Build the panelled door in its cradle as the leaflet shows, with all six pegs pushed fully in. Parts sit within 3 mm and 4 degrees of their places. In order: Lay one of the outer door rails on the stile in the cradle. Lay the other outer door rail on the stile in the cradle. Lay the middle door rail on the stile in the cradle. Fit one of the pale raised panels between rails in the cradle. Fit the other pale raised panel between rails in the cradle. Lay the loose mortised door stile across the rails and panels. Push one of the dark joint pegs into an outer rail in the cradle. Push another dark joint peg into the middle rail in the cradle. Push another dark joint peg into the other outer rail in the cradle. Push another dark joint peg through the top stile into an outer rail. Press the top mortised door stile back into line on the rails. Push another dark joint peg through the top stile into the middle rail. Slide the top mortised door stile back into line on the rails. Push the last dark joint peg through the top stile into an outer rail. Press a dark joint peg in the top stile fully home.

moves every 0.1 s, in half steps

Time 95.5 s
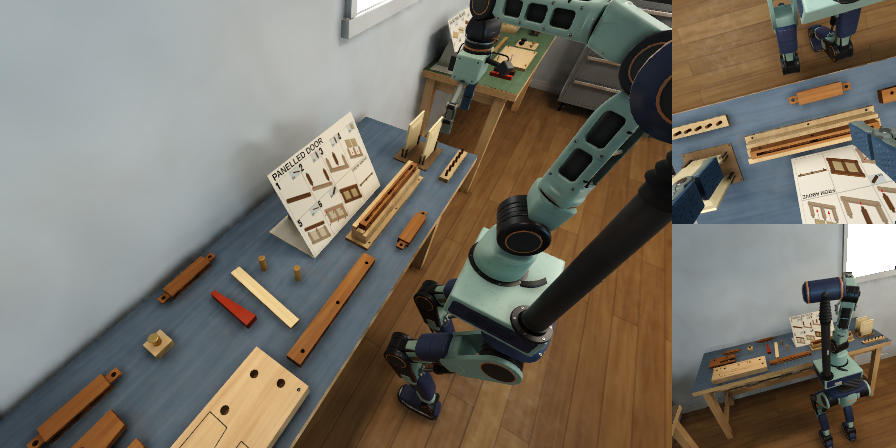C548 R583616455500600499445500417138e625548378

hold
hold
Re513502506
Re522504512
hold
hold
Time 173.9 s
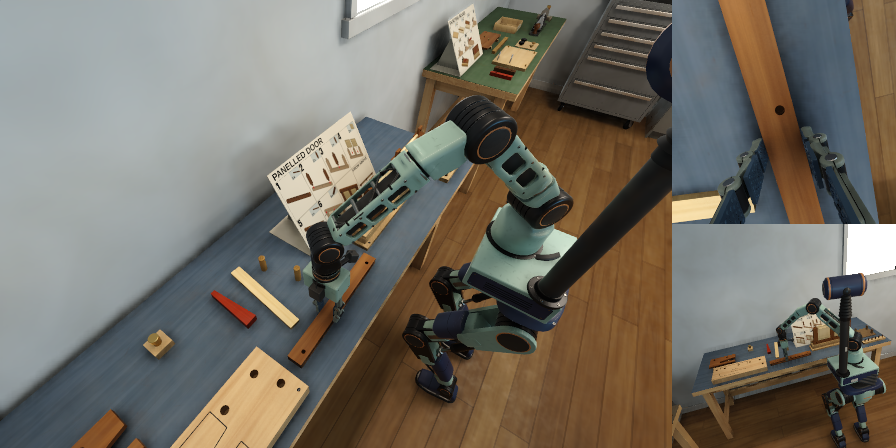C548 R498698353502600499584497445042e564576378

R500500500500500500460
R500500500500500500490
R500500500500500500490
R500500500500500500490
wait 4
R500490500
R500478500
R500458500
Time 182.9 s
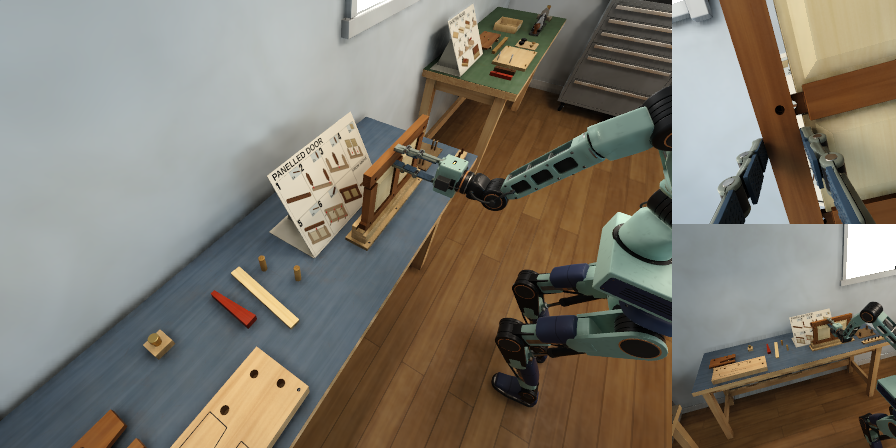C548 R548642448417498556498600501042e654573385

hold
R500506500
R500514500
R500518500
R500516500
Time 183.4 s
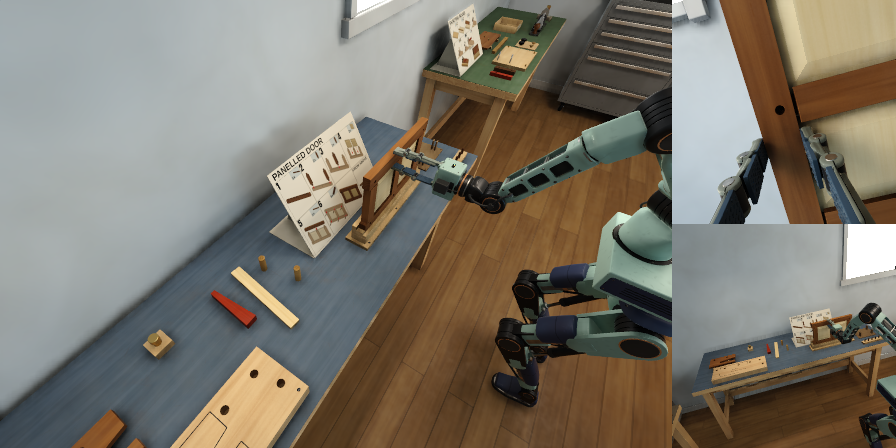C548 R548644448417498556498600501042e652575385

R500510500
hold
hold
R500502500500500500510
hold
hold
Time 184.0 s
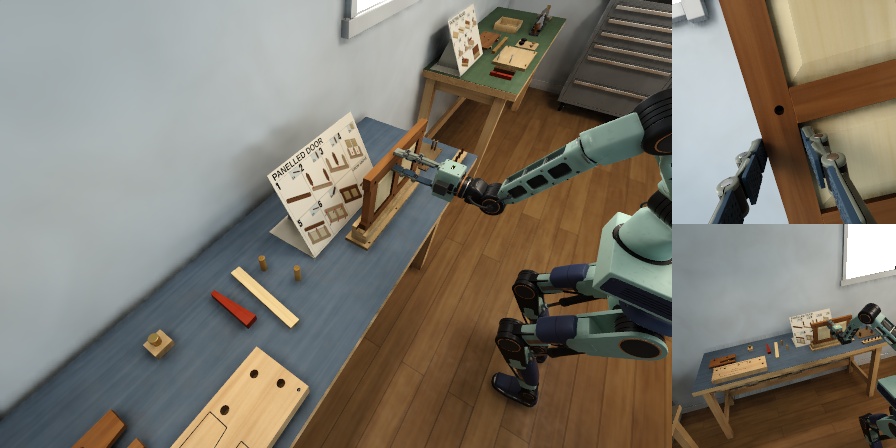C548 R548646448417498556498600501048e651576385

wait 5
R500502500
hold
hold
hold
R507500495
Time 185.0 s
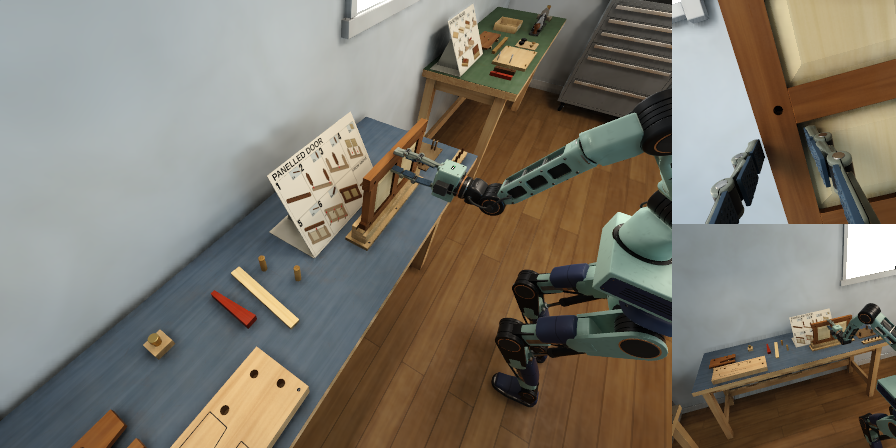C548 R548646448417498556498600501052e651576385

R516500490500500497500e509492490
R529498483498500496500
R540500479498502493495
R546504487496504483500
R551508497493504472493
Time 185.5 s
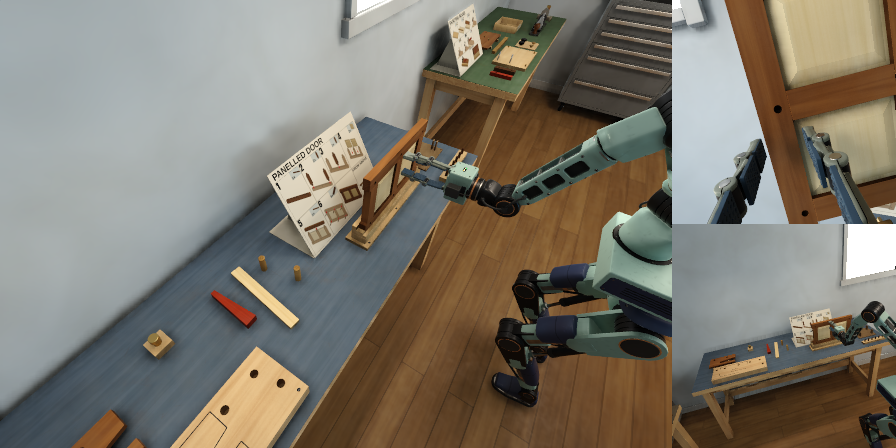C548 R557646444418505557505600499047e658570383

R556512512489504464500
R557518523488504460496
R553520534486502458500
R553522539485500457495
R552522546483496456500
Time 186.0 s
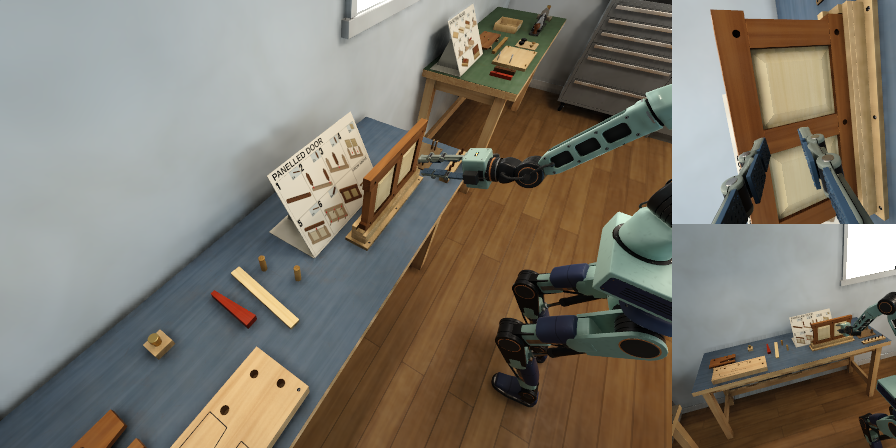C548 R571651452428540556541590488035e675557388

R550524549482494457496
R550528555482492460500
R550530558479492460496
R549532562478490462500
R549532562478488462500
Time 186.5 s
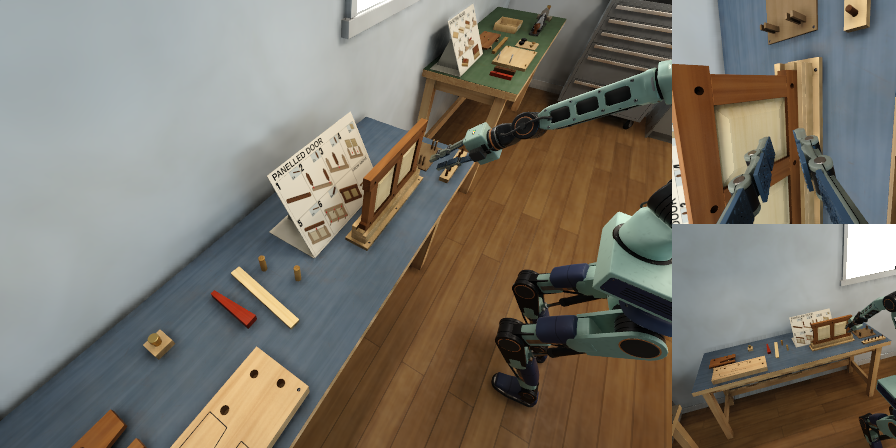C548 R585658467446574541573565479027e678556394

R552538568476488463500
R548540564475488465500
R548544566472486465500
R548548566471486466500
R545552564471486469500
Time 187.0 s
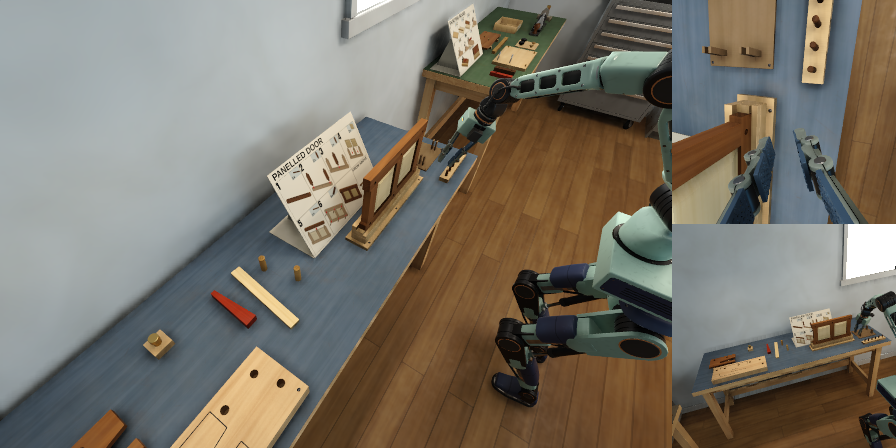C548 R598670486472595516592531478027e663566410

R545554561470486471500
R543556557469488475500
R538554550470490479500
R531544538476494484500
R517528523485496490500
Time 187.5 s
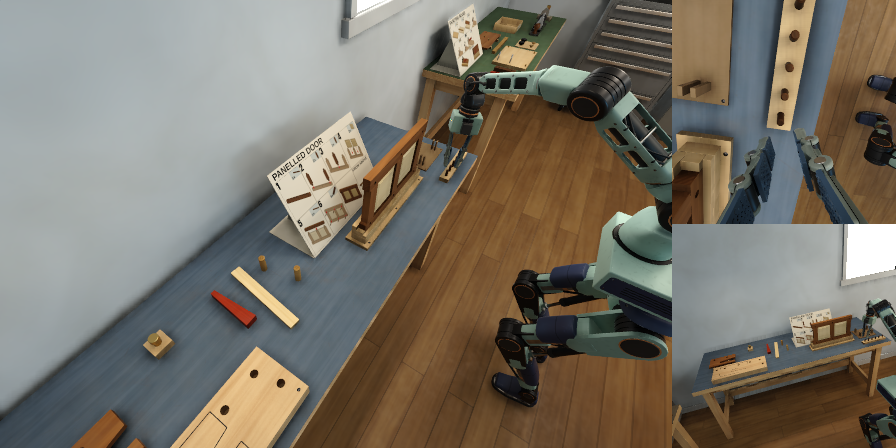C548 R609685501495599487599503484027e652589436

R508512509493498496500
hold
hold
R500498500
R500502500500500500494
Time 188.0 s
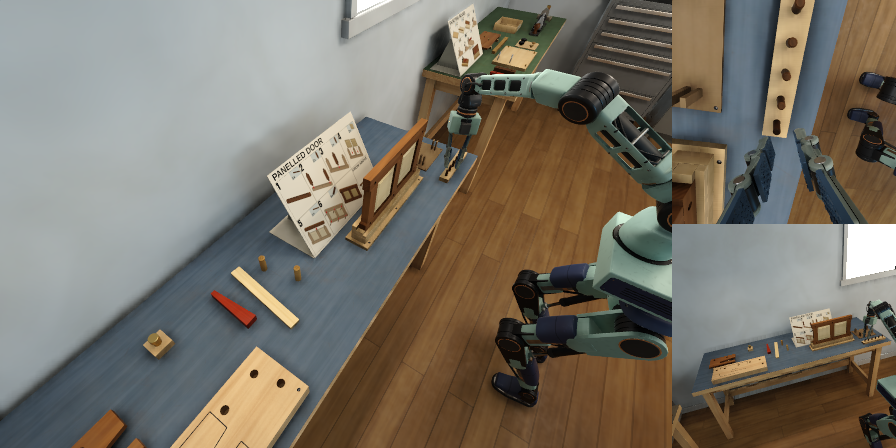C548 R610687502497599484599500484027e652592440

R497508503
R495518506
R495528509503500500500
R496534507
R499526501
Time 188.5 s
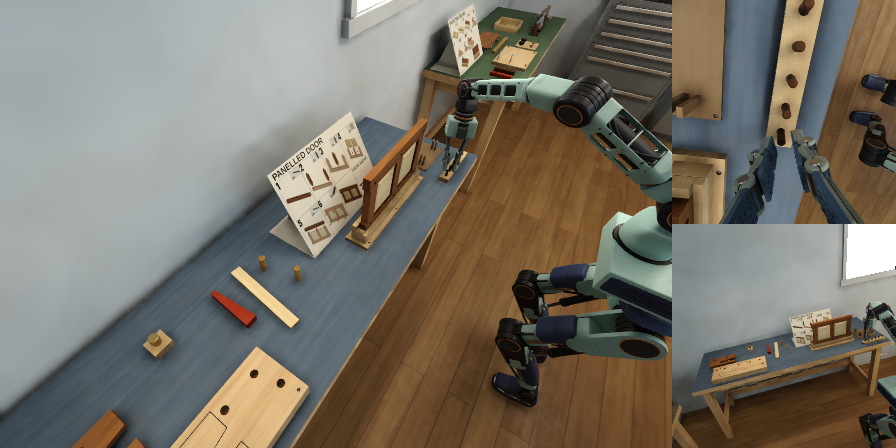C548 R609692503497599485599500485021e651596441

R500518500
hold
R499504499
hold
R500500500500500500487
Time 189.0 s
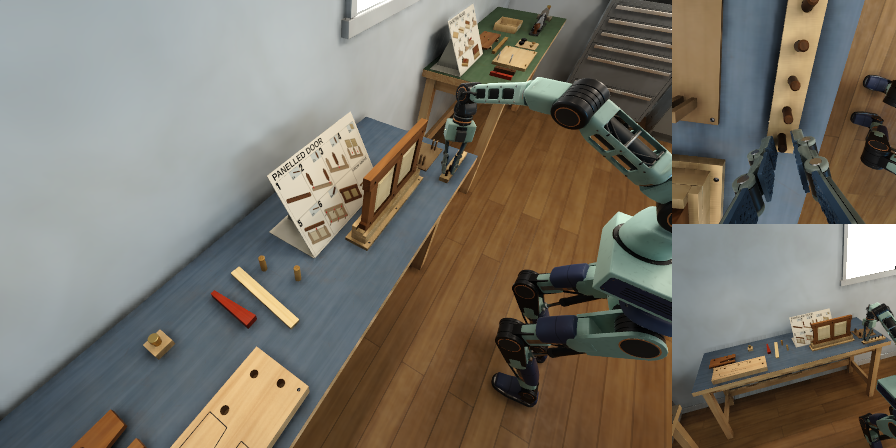C548 R609695503497599485599500485021e650597441

hold
hold
hold
R501500501500500500497
R501500501500500500497
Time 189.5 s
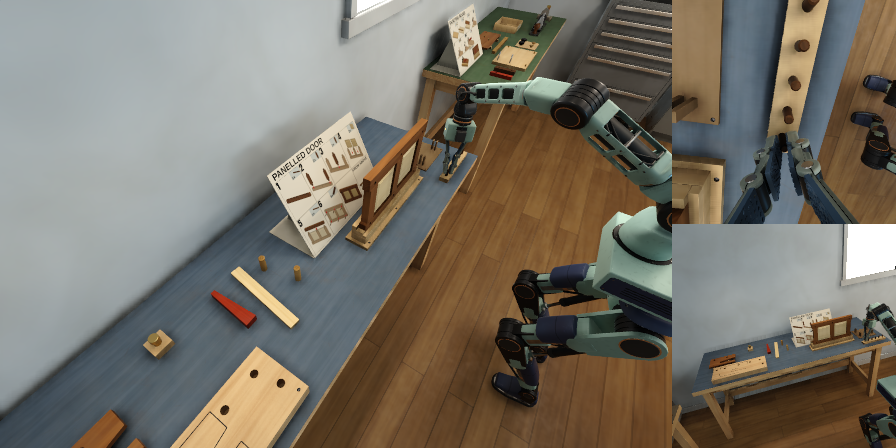C548 R609695503497599485599501485009e650597441

hold
hold
R500494500
R500486500
R500474497
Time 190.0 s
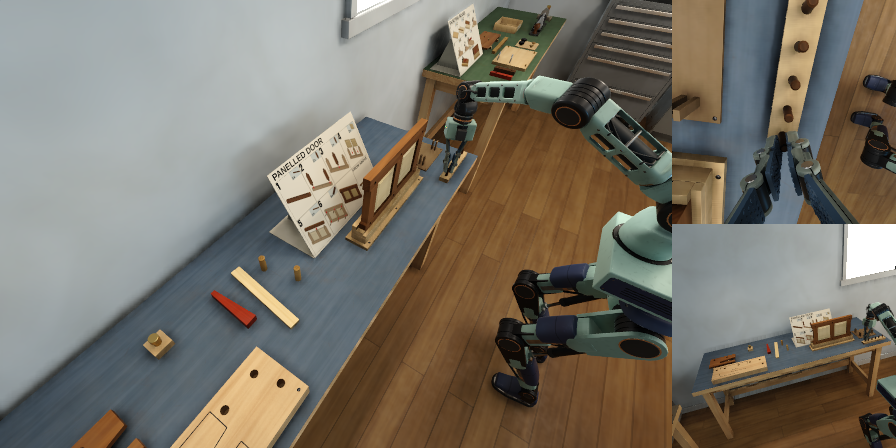C548 R609694504497599485599501485009e651596441

R495466493503498503500
R483464477509494508500
R471464461518490513500e513430440
R455474442527486518500
R447484427531480522500
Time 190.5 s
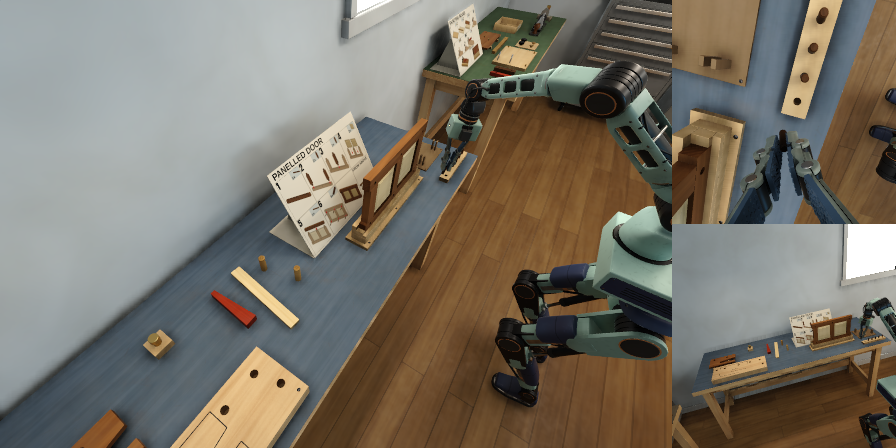C548 R601684493485599500599515495009e654582428

R445490417533478524500
R446494413535478523500
R448500411535476521500
R445504408537474519500
R443506410537474519500
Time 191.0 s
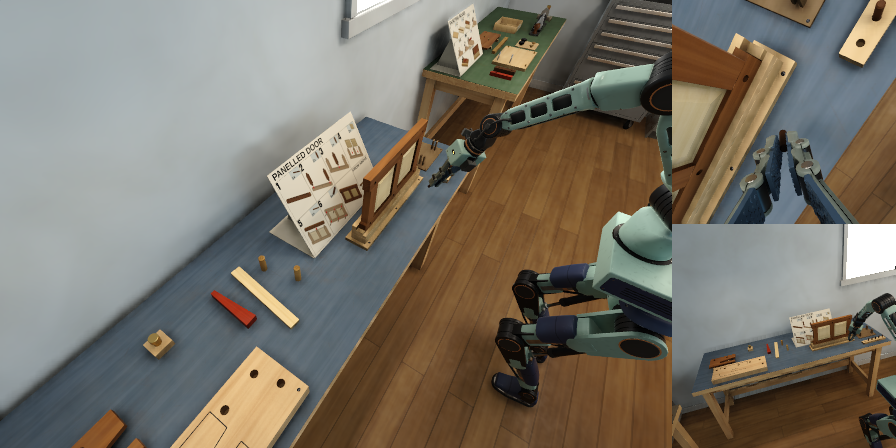C548 R586683469462589526592531525009e661566405

R445508411537476519500
R444510413538476518500
R442510411539476519500
R442512414539476519500e474520453
R443512417539478516500e463534436
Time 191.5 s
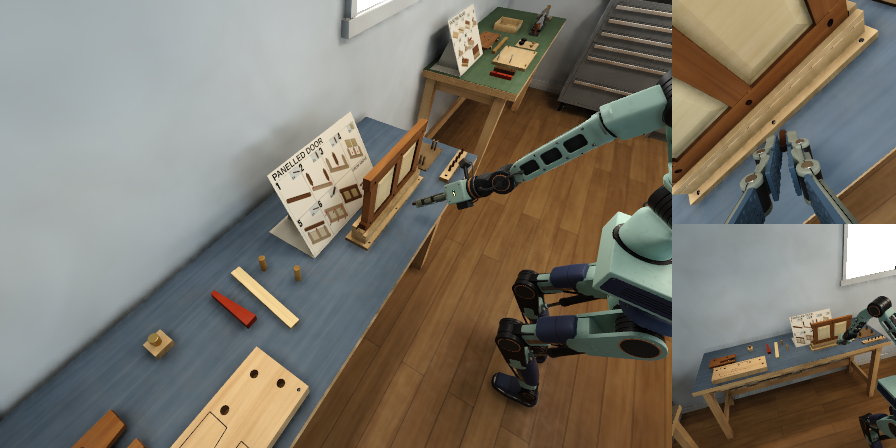C548 R571686444441568544577531556009e660567392

R438512419539478516500e457546428
R439512424541480517500e453556424
R438510429544482517500
R438508434544484517500
R437508444542484516500
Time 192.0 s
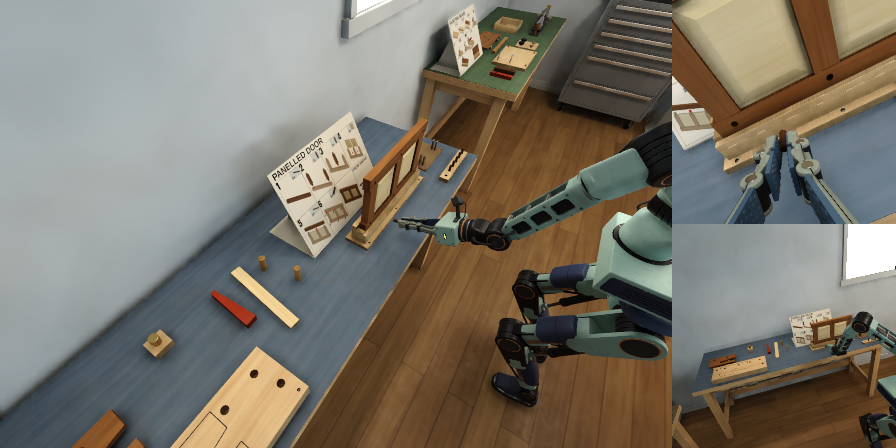C548 R554689424425538553562515577009e648583371

R435508450542486516500
R441504464536490513500
R449502479526494510500
R463500497515496508500
R476500503
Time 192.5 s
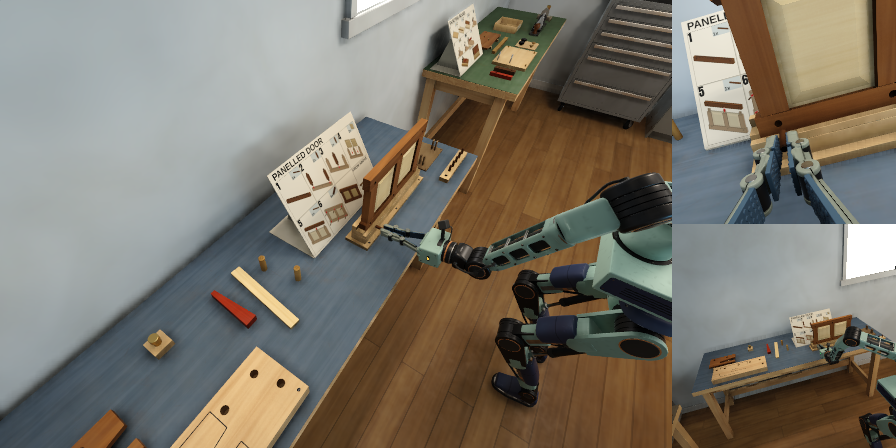C548 R542689417418517555556500583009e641602360

R490500505
hold
hold
hold
R493498502502500504500
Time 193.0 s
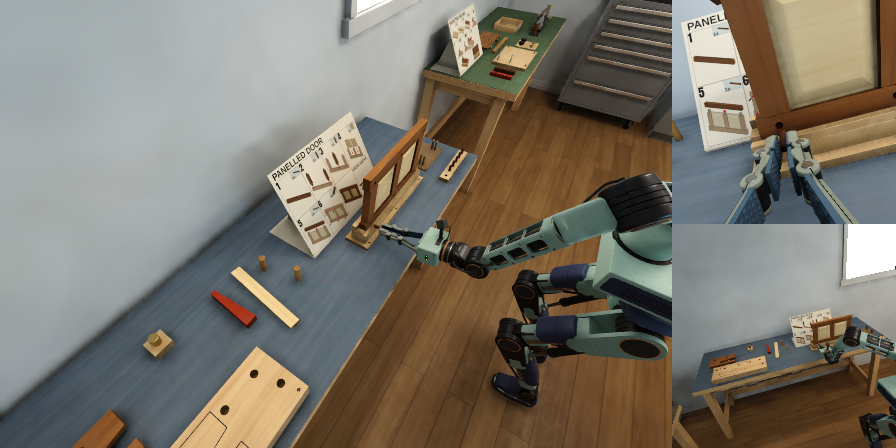C548 R540689417418517555556500583009e640603360

R486496504503502505500
R483498507503502505500
R485498508
R485500511
R482498511
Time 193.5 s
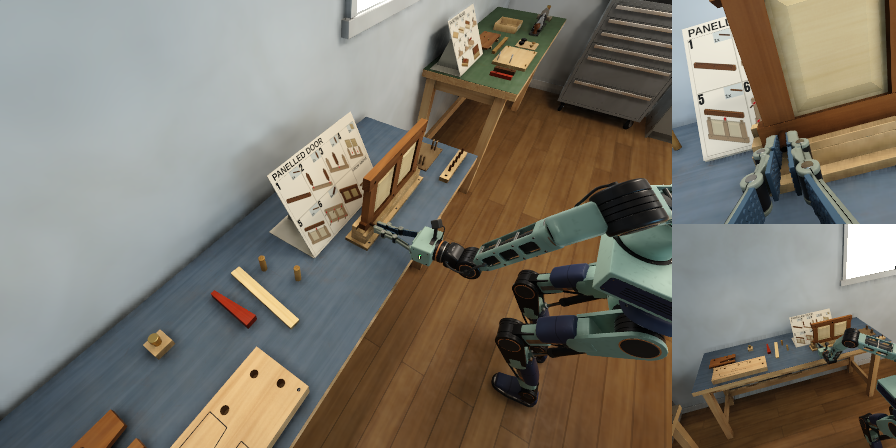C548 R536689419418513556556501583009e639607361

R482500514
R484500512
R486500509
R489500509
R493500505
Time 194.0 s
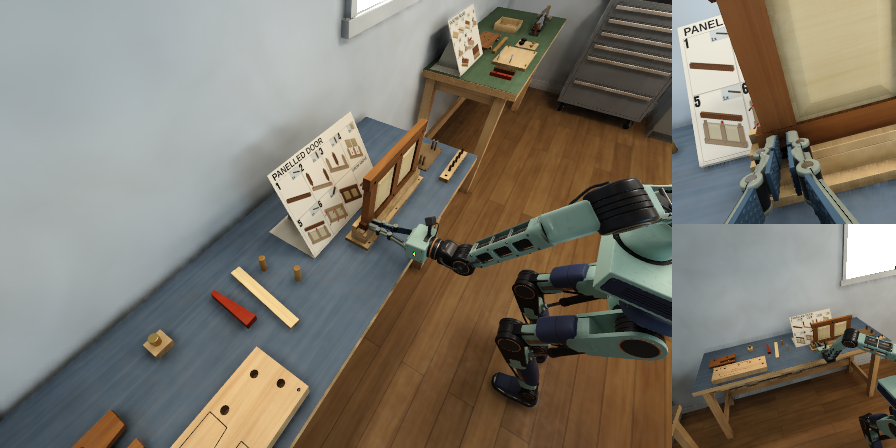C548 R533689421418513556556501583009e637608363

hold
hold
R497500503
R499500501500500503513
hold
R499498501500500500500
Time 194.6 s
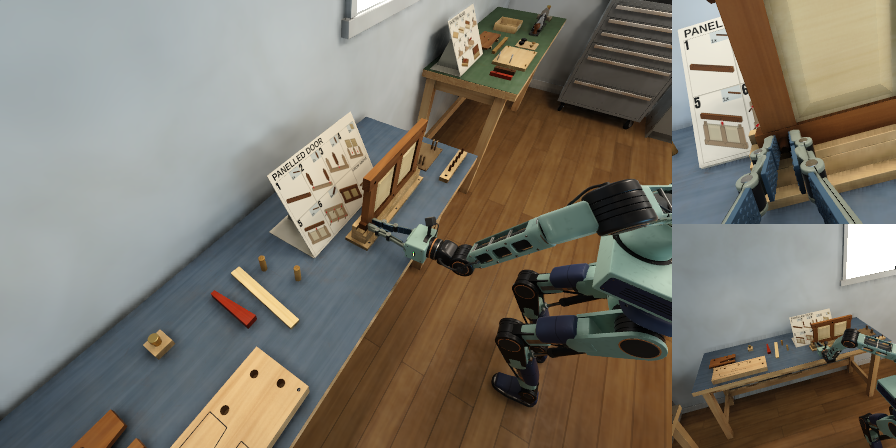C548 R533689421418512556556501583020e637609363

hold
hold
hold
R504500496500500500506
R512500492500500500508
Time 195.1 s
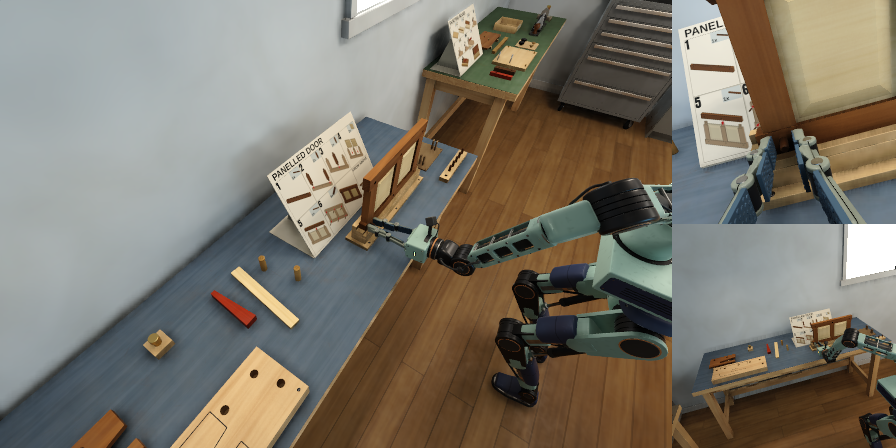C548 R533689421418513556556501583026e637608363

R525500484
R534500479499502499500e516486476
R547498486497508495500
R555494501492514488500
R561488525485520481500
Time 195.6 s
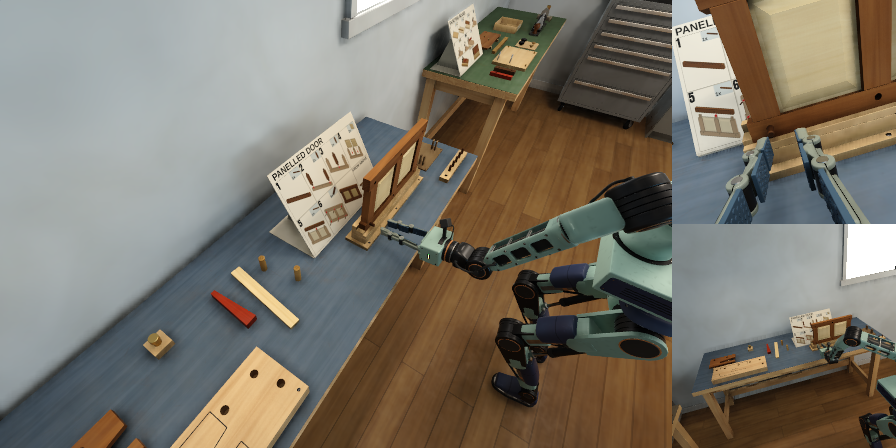C548 R545688419423520561562501578030e642601359

R567482546479526479497
R567480560475530477500
R565480568472534478500
R563480574468534482500
R560480580467534486500
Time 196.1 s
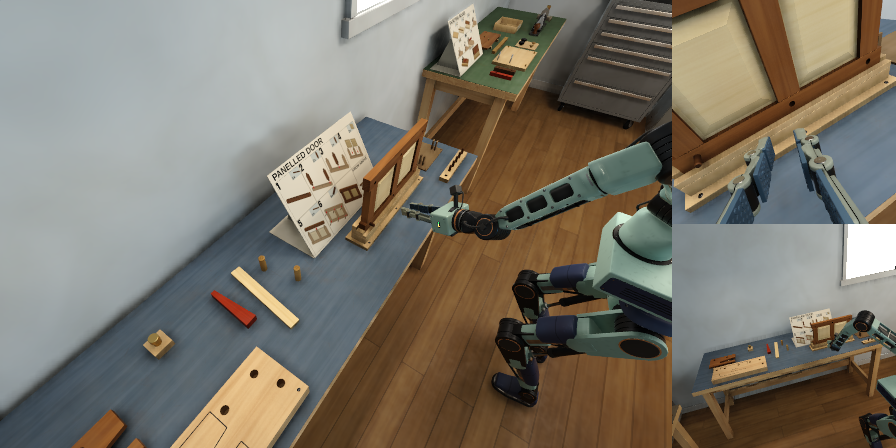C548 R563683438449550570583505556027e651581370

R559480584467534489500
R555482586464532492500
R555484592463530494500
R555486592463530497500
R555488592463530497500
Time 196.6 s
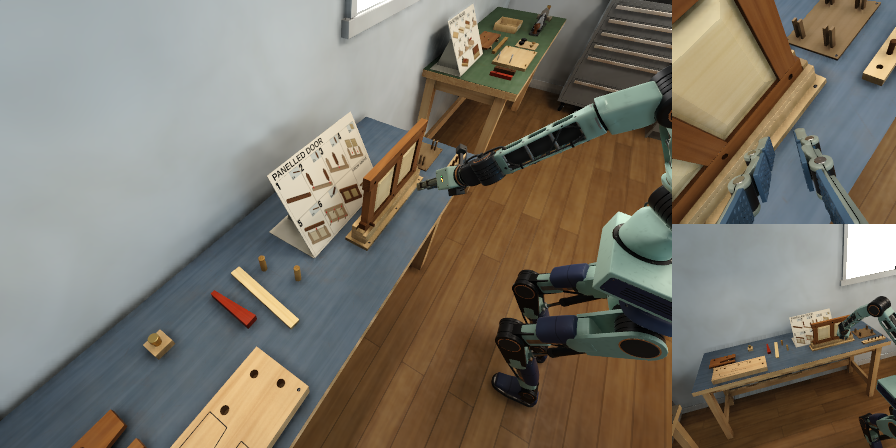C548 R579679462473575560596514526027e659568395

R555492594460528497500
R557496596459526498500
R558500594459524498500
R558506589457520497500
R559512590456518496500
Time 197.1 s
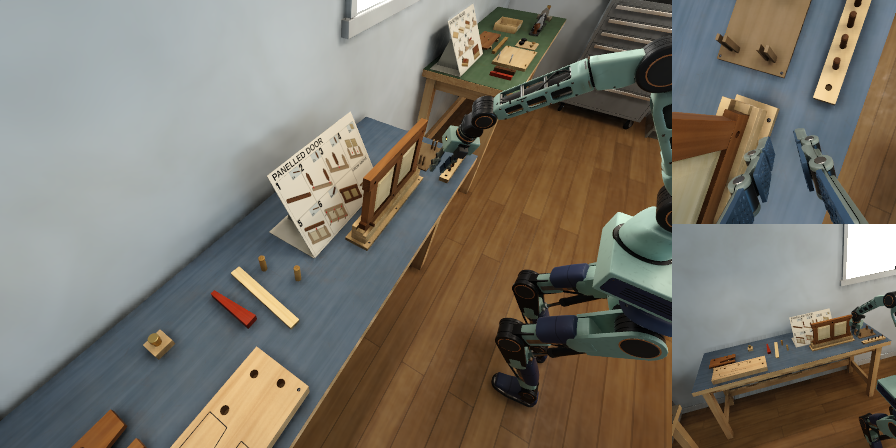C548 R594679487486594530599515498027e670567426

R564518591454516494500
R565522587454512491500
R564526581455508490500
R560528571460506491500
R547522552471504493500
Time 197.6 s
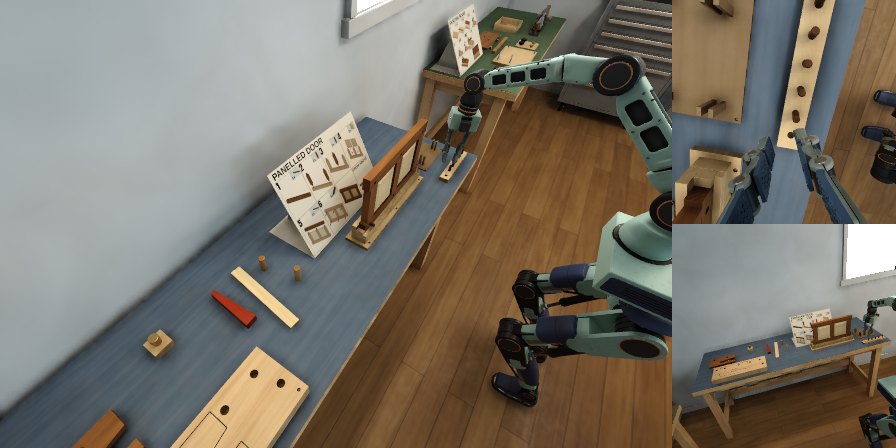C548 R611685508495599490599503484027e676585456

R530514532483500495500
R516506515491500498500
R506504505
hold
R500500500501500499500
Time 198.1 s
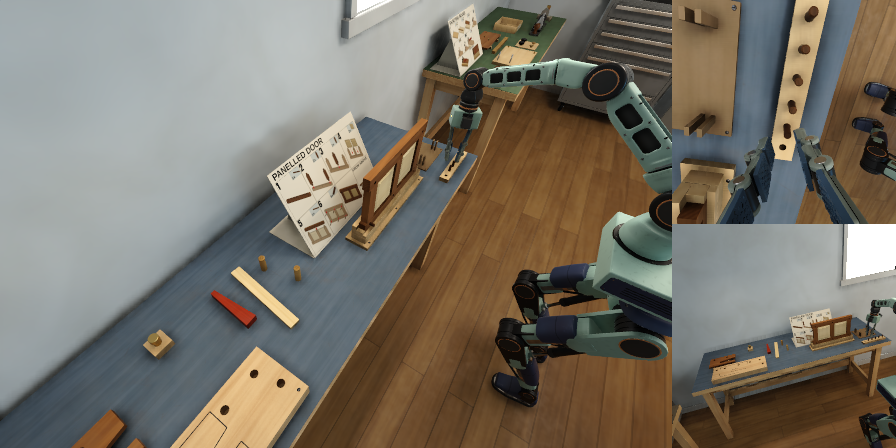C548 R614687511496599484599501484027e676592462

hold
hold
R503510497499500499494
R505520494497500497500
R505530494497500497500
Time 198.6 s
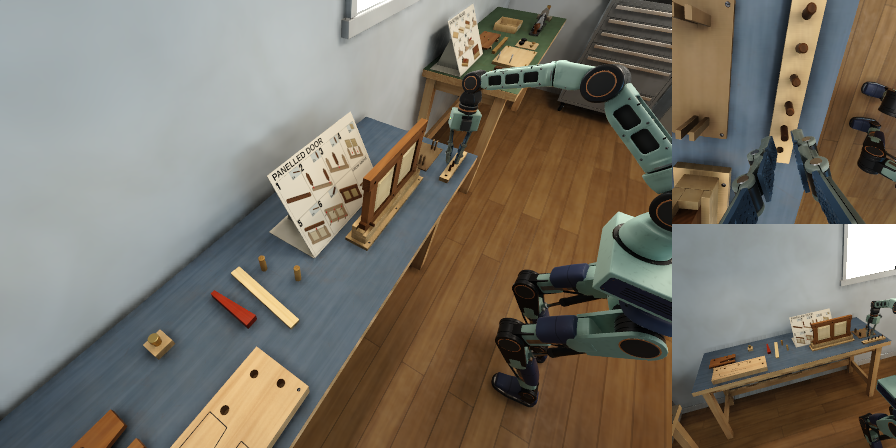C548 R615690510498599483599499484021e675593462

R505534497497500497500
R504528498
R501520499
hold
R500502500
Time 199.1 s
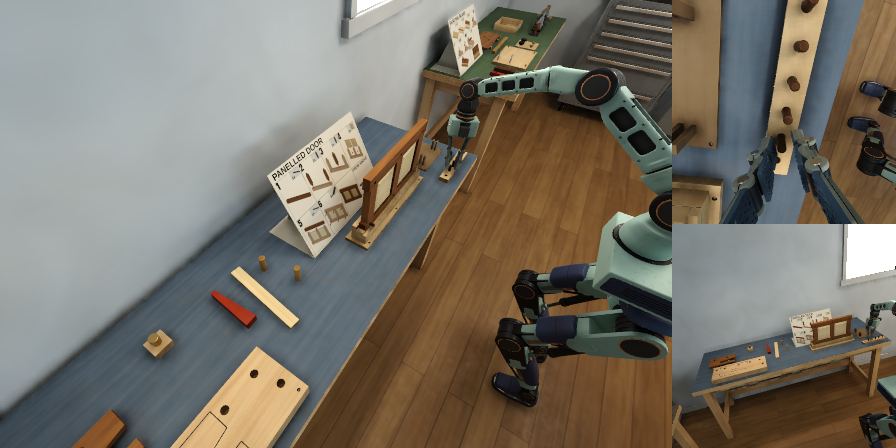C548 R615695509499598482599498484021e675596463

hold
R500500500500500500486
hold
hold
hold
hold
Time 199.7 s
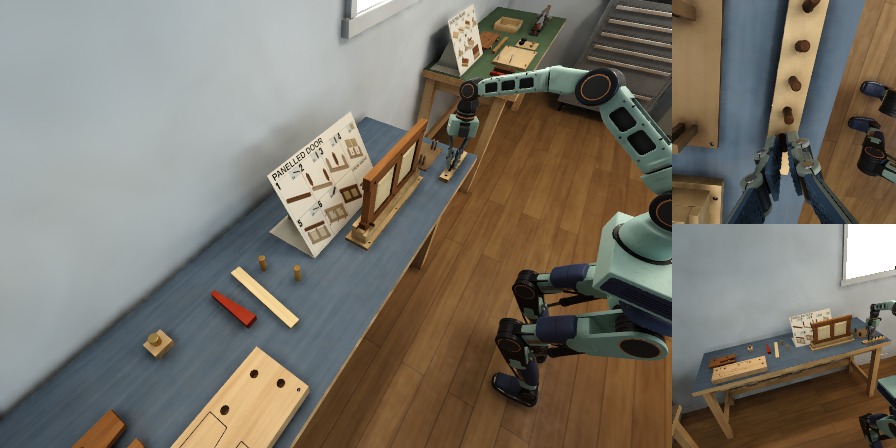C548 R615695510499598482599498484009e675596463

hold
R501500501500500500497
hold
hold
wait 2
R501494499
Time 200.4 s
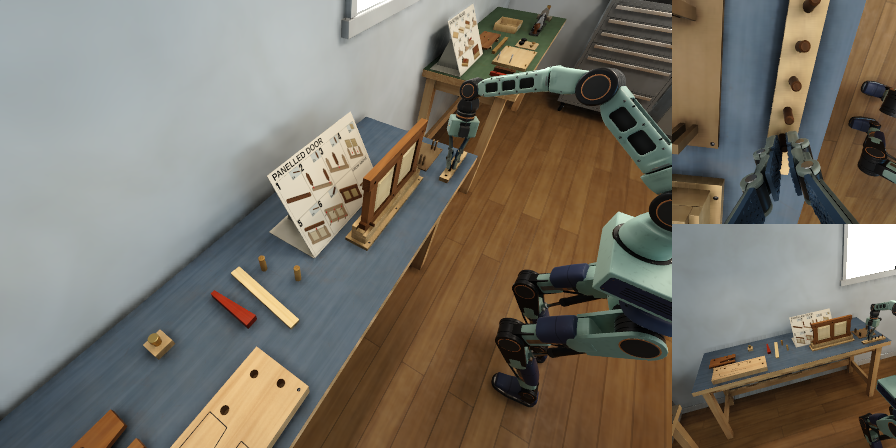C548 R615695510499598482599499484009e675596463

R501488499
R500474500500500500500
R497466500501500501500
R487462497506496508500
R477466490512490516500
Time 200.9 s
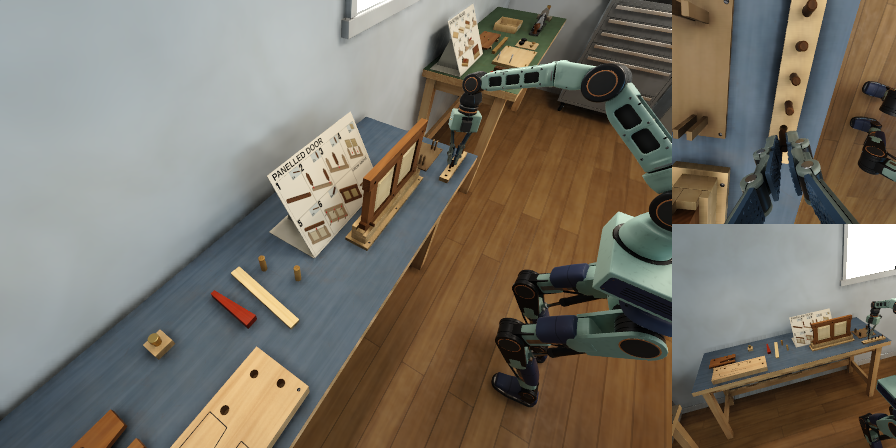C548 R614688509496599484599502485009e676591461

R471472482520484523500
R466478472526478525500
R469482462531476525500
R473484455533476524500
R479486452534478522500
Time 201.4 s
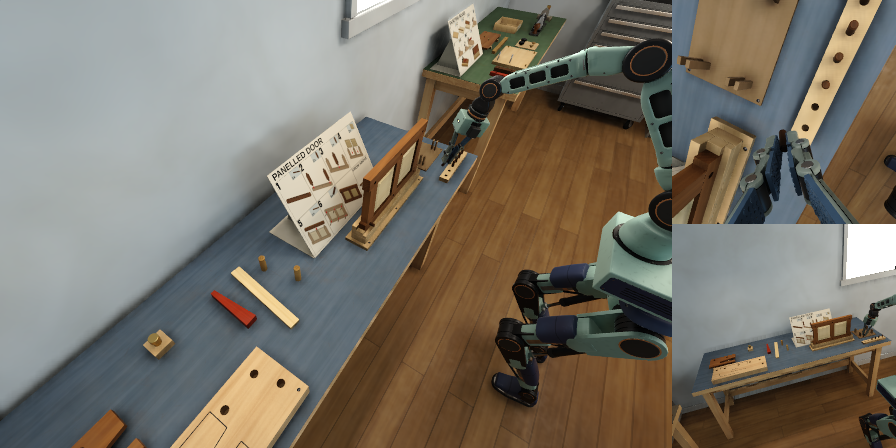C548 R606683501475597506597524508009e685573450

R477492450534478522500
R475494446535478521500
R474496442535478518500
R474498445535480515500
R474502451531482514500
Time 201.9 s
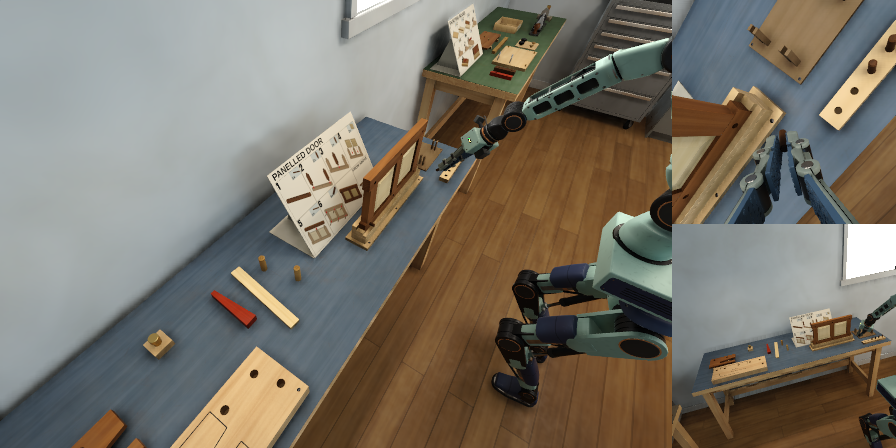C548 R600681487455584529587533537009e685561433

R473502452528482514500
R475502456529484512500e446498423
R470504455530486511500
R466508451535486512500
R458510444538484515500
